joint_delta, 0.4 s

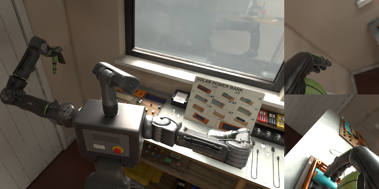R joints 75 110 -104 90 152 -77 -118, 220 -490 38, 13 27 -95, 26 92 29, 12, tips 15 32 124, 24 59 126, 6 60 125, -10 43 56, -22 42 51. L joints 111 83 -67 102 89 -97 18, 400 445 338, 0 0 -100, -100 0 0, 96, tips 15 12 123, 21 -106 124, 4 -106 125, -13 -107 122, -28 -104 102. Torso joints 332. Base. Camera -607 -230 1006, 78 12 -62, 17 -98 3

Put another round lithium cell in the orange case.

R487472505476495482537488t502514496i498491497m500496499r500500499l501499501 B500500500
